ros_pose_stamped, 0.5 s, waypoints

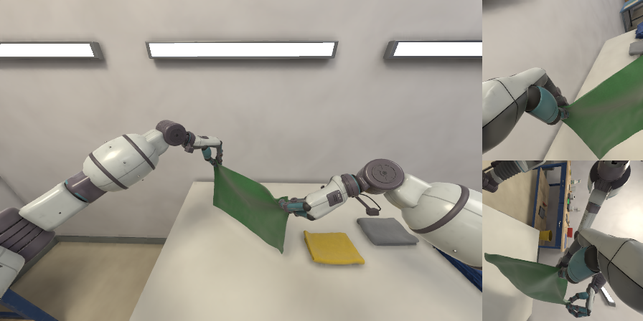R 550 -150 1140, 55 60 -57, -69 72 9, 0, tips 18 49 153, 31 61 154, 7 65 155. L 818 111 1144, 19 -19 -96, -67 69 -27, 0, tips 22 -46 154, 31 -62 155, 6 -61 153. Base. Head 0 30. Camera 172 0 1525, 87 0 -50, 0 -100 0
right_pose: {position: {x: 0.5505, y: -0.1502, z: 1.1398}, orientation: {x: -0.313, y: 0.830, z: 0.209, w: 0.411}}
right_gripper: {position: 0.0000}
right_thumb: {thumb_x: 0.0180, thumb_y: 0.0493, thumb_z: 0.1532}
right_index: {index_x: 0.0307, index_y: 0.0606, index_z: 0.1543}
right_middle: {middle_x: 0.0069, middle_y: 0.0654, middle_z: 0.1546}
left_pose: {position: {x: 0.8183, y: 0.1108, z: 1.1440}, orientation: {x: -0.371, y: 0.919, z: -0.126, w: 0.053}}
left_gripper: {position: 0.0000}
left_thumb: {thumb_x: 0.0220, thumb_y: -0.0455, thumb_z: 0.1536}
left_index: {index_x: 0.0309, index_y: -0.0624, index_z: 0.1549}
left_middle: {middle_x: 0.0056, middle_y: -0.0607, middle_z: 0.1531}
base: {forward: 0.0000, left: 0.0000, turn_left: 0.000}
head: {pan: 0.001, tilt: 0.522}

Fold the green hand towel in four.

right_pose: {position: {x: 0.5488, y: -0.1514, z: 1.0837}, orientation: {x: -0.318, y: 0.828, z: 0.200, w: 0.416}}
right_thumb: {thumb_x: 0.0260, thumb_y: 0.0869, thumb_z: 0.1356}
right_index: {index_x: 0.0280, index_y: 0.0375, index_z: 0.1425}
right_middle: {middle_x: 0.0064, middle_y: 0.0525, middle_z: 0.1476}
left_pose: {position: {x: 0.8201, y: 0.1126, z: 1.0965}, orientation: {x: -0.370, y: 0.916, z: -0.143, w: 0.061}}
left_thumb: {thumb_x: 0.0264, thumb_y: -0.0843, thumb_z: 0.1359}
left_index: {index_x: 0.0277, index_y: -0.0365, index_z: 0.1425}
left_middle: {middle_x: 0.0067, middle_y: -0.0516, middle_z: 0.1479}
base: {forward: 0.0000, left: 0.0001, turn_left: 0.000}
head: {pan: 0.001, tilt: 0.524}
